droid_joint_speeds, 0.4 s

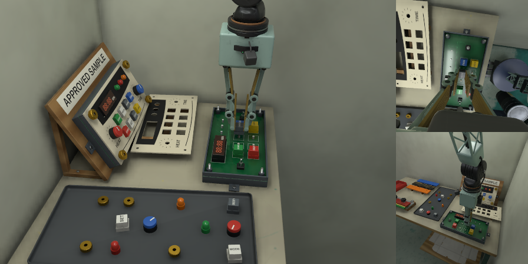R joints 15 37 115 0 28 75, 698 -184 74, 1 0 -100, -100 0 -1, 20. Torso joints 145. Base. Camera 706 673 604, 10 -83 -56, -99 -12 0

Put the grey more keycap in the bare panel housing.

[0.00, 0.03, 0.01, 0.00, -0.04, 0.00, 0.94, 0.000, 0.000, 0.000, 0.000]
